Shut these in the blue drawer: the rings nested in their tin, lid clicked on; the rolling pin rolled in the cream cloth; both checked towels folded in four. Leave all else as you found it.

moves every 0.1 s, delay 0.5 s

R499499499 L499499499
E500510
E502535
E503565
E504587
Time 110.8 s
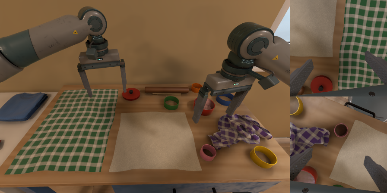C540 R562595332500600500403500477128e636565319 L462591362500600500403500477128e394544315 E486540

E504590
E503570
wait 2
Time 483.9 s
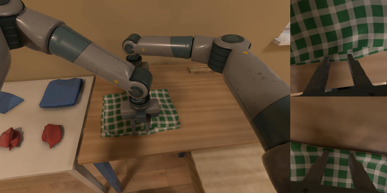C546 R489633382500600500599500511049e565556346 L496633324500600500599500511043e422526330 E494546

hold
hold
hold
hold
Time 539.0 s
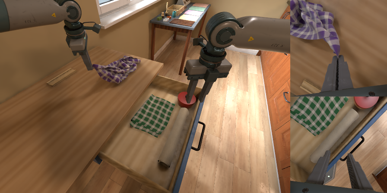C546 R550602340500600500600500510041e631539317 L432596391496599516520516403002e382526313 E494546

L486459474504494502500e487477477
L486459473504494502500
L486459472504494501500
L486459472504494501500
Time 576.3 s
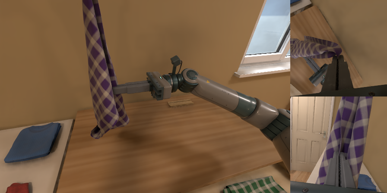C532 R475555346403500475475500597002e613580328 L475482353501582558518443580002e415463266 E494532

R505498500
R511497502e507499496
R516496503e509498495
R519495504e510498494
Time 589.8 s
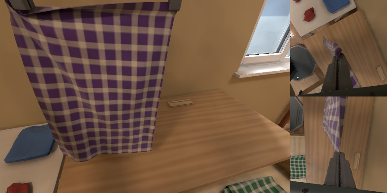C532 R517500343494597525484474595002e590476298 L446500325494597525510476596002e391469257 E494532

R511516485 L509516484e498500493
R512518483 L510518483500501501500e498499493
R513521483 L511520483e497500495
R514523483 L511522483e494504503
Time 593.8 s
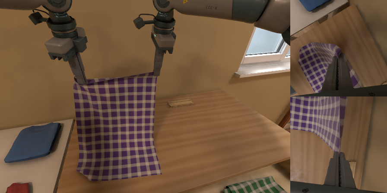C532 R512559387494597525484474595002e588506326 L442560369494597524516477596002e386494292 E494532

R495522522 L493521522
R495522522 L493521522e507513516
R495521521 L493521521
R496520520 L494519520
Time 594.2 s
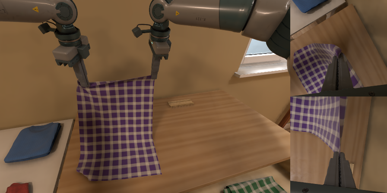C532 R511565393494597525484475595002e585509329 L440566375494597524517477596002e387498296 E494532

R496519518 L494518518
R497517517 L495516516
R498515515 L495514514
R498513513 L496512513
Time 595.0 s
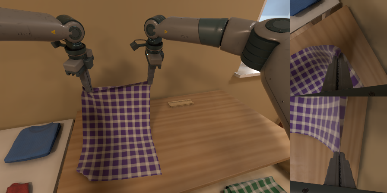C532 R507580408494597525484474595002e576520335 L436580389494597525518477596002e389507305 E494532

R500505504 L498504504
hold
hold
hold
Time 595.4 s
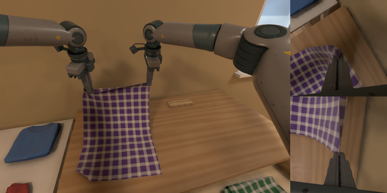C532 R506583411494597525484474595002e573522337 L435584393494597525519477595002e390510307 E494532

hold
hold
hold
E500507
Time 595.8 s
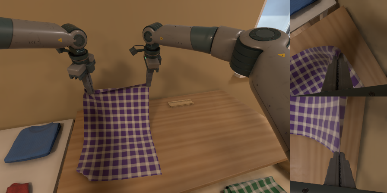C532 R506585413494597525484474595002e572523337 L435585395494597525519477595002e391511308 E494532

E500527
E500549
E500558
E500545
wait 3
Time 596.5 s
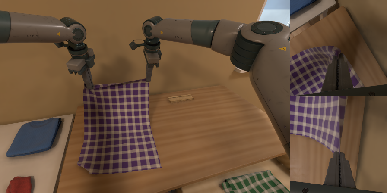C537 R505583414494597525484474595002e572522338 L435584395494597525519477595002e391509308 E494537

hold
hold
hold
L500498499
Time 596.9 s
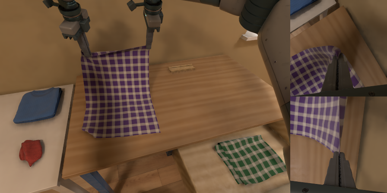C546 R505580415494597525484474595002e572518339 L435580396494597525519477595002e391506309 E494546

R502499498 L500497498
R502497497 L500496496
R503495495 L500494495
R503493493 L501492493
R503491491 L501490491
R503489489 L502488489
R504487487 L502487487
R504485485 L502484486
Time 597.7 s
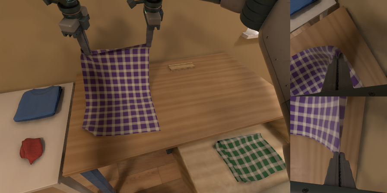C546 R505580415494597525484474595002e573518339 L435580396494597525519477595002e390505309 E494546

R505484483 L502483484
R505482482e507488493 L503481482
R505480480 L503479480
R506477479 L504476478500501500500
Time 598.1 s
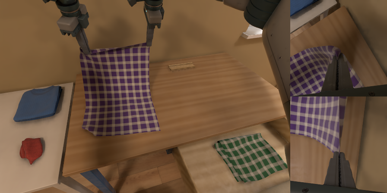C546 R506577412494597525484474595002e574516338 L435577394494597525519477595002e389503307 E494546

R506476477 L504475476
R506475475 L504474475e498484486
R506474475 L504474475
R507474474 L504473474
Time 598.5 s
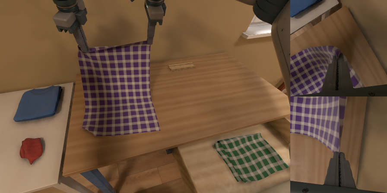C546 R507572407494596526484474595002e578511335 L436572389494597525519477595002e388500304 E494546

R507474473 L504473474499500501500
R506474473 L505473473
R506474474 L505473473
R507474473 L505474473500501501500
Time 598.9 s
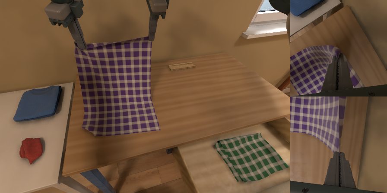C546 R508564400494596526484474595002e582506332 L438564382494597525520476595002e386495299 E494546

R506474473 L504474473
R506474472 L504474473
R506475472 L504474472
R506476472e508486487 L505474472
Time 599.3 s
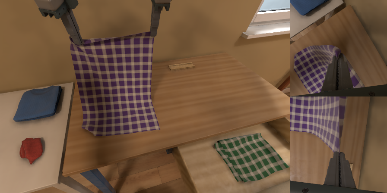C546 R510556392494596526484474595002e586501328 L439556374494597525520477595002e385490293 E494546

R507476472e508486487 L505475472
R506475472e508486487 L505475472499500501500
R506476472e508487487 L504475471
R506476472 L504475471499501501500
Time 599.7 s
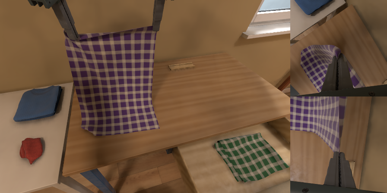C546 R511548384494596526484474595002e589497324 L440548366494597525521476595002e384486288 E494546

R506477471 L505476471
R506476471 L504476471
R506477470 L505477470
R506477470 L505477470
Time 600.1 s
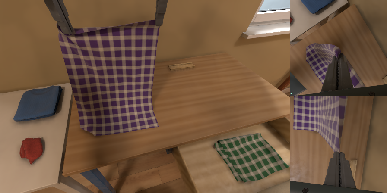C546 R513541376494596526484474595002e592492320 L442541357494597525522477595002e383482283 E494546

R506478470 L505477470
R507478470 L505477470500500501500e501489482
R507479470 L505478469500501501500e501489481
R507479469 L505479469e501489481
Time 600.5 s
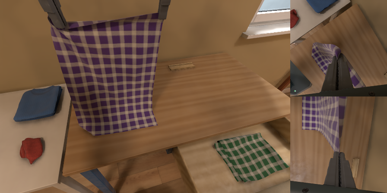C546 R514533367494596526484474595002e594487315 L443533349494597525523477595002e382479277 E494546

R507480468 L505479468
R506480468 L505480469
R506481468e506489484 L505481468
R507482468e507489483 L505482468
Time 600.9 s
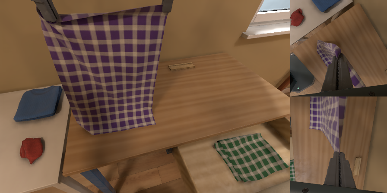C546 R516527359494596526484474595002e596485312 L445527341494597525523477595002e382476273 E494546

R507483467 L505482467
R507484466 L506483466499501501500
R507485466 L505485466
R506487465 L505487465
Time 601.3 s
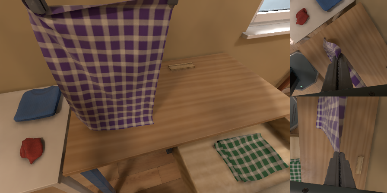C546 R517521350494596526484474595002e599481307 L446521331494597525524477594002e382473267 E494546

R506489465 L505489465
R506491464e508493484 L505491464e496499487
R506493463e509493483 L504493463500501500500e494502492
R506495463e509494483 L504495463e493502492
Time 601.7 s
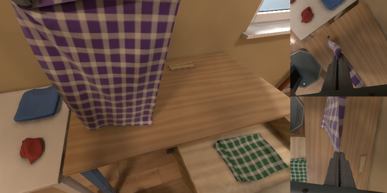C546 R519515338494596526484474595002e602477300 L448515320493597525524477594002e382470260 E494546

R505498463e509495485 L504497463
R505501463e509496486 L504501463
R506505463e510497486 L505504463
R506509464e511498487 L505509464e495502492
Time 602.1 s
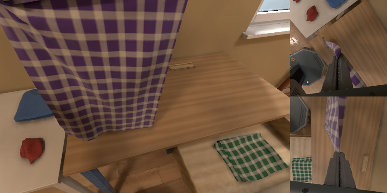C546 R521512329494596526484474595002e603475297 L450512311493597525525477594002e382469255 E494546

R506513466e511500489 L505513466e493505500
R506518470e511502492 L504519471499501501500
R505522475e511503494 L504524475
R505525480e510504497 L503528480
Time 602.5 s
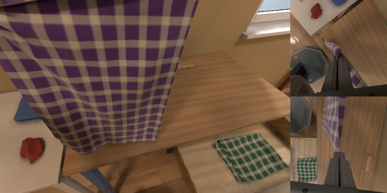C546 R522511316494596526484474595002e607473290 L451511298494597525526477594002e380469250 E494546

R504526484e509505499 L503529484
R503526488e508505502 L502529488e493507508
R502525491e506506503 L501528491e493509516
R502522494e505505504 L500527495e494509517
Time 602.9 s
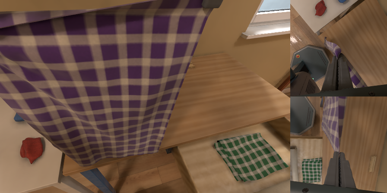C546 R524515307494596526484473595002e609472287 L453515289494596526526477594002e378470250 E494546

R502520496e504505504 L500525497e496507513
R502517497e503504504 L500523497
R501515497e503504504 L501520496
R501512497e502503504 L500517497
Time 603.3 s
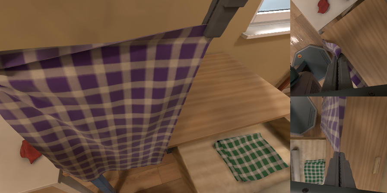C546 R525524302494596526484474595002e612474286 L454525283493597525527477594002e376472251 E494546

R501510498e502503503 L500514498500501500500
R501507499e502502502 L500511499
R501505499 L500508499
hold
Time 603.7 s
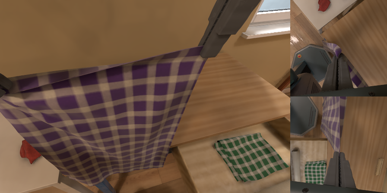C546 R525530301494597525484474595002e613475287 L454533282493597525527478594002e375474254 E494546

L500502498
hold
hold
hold
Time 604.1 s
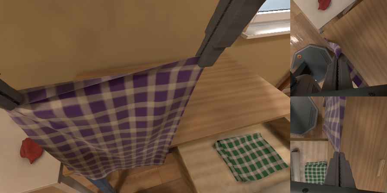C546 R525533301494597525484474595002e613475288 L454537282494597525527478594002e374474255 E494546

hold
hold
hold
hold
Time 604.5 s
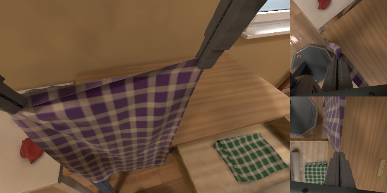C546 R525534301494597525484474595002e613475288 L454539282494597525528478593002e374474255 E494546

hold
hold
hold
hold
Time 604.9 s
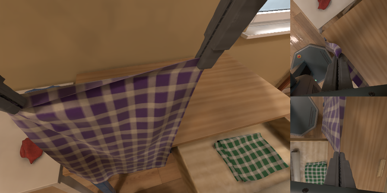C546 R525534301494597525484474595002e613476288 L454539282494597525528478594002e374474255 E494546

hold
hold
hold
L499499500
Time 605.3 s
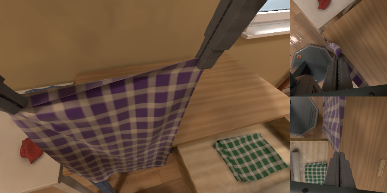C546 R525534301494597525484474595002e613476288 L454539282494597525528478593002e374474255 E494546

R501500500 L499499501
R500500502 L499500503
R500500505 L498500505
R499500507 L498501507
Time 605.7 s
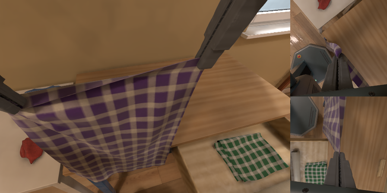C546 R525534301494597525484474595002e613476288 L454539282494597525528478594002e374474255 E494546

R499501509 L497501509500499501500
R498502512 L497501511
R498502514 L497501514
R498502517 L496502517
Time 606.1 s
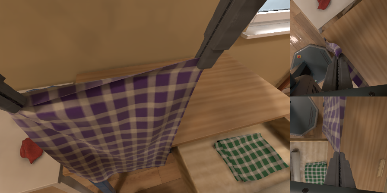C546 R525534301494597525484474595002e613476288 L454539283494597525528478593002e374475255 E494546

R497502519 L496502519
R497502522 L495502522
R496502524e496505512 L495502524500499500500
R496502526e496505512 L494502527
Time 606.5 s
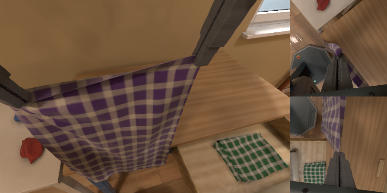C546 R524534305494597525484474595002e613477291 L453539286494597525527478594002e374476258 E494546

R495502528e495505513 L494502528
R495501529e494506514 L493501529
R495500530e493507515 L493500530501499500500
R495500530e493507515 L493499530
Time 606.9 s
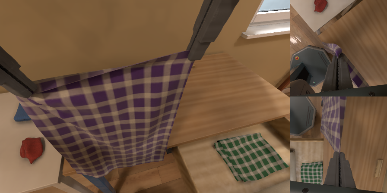C546 R523535311494597525484474595002e611478294 L452540293493597525527478594002e373478262 E494546

R495499531e492506514 L494499531
R495499531e492506514 L494499531
R495499531e491506514 L494499531
R495500530e491507514 L493499531501499501500
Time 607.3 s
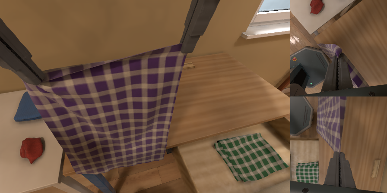C546 R521536320494597525484475595002e609480298 L450541302494597524526478594002e372481266 E494546

R495500530e491507514 L493499531
R495500530e490507514 L493500531
R495501531e490507514 L493501530
R495502531e490507514 L493502530501499500500
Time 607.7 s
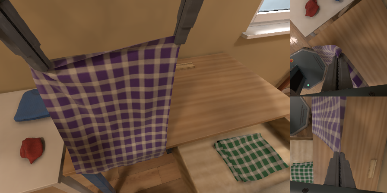C546 R520536330494597525484475595002e607482303 L449541312494597524526478594002e372483270 E494546

R495502531e489507514 L493502530
R495503530e489507514 L493503530
R495504530e489508514 L494503531
R495505530e488508514 L494504530500499501500
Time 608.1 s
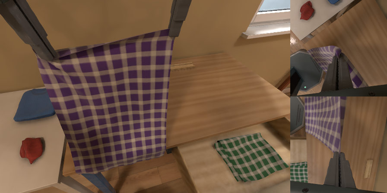C546 R518536340494597525484475595002e604484307 L447541322494597525525478594002e373485274 E494546

R495506530e488509515 L494505530
R495506530e488509514 L493507530
R495508530e488509515 L493508530501499500500
R495509529e488510514 L493509529
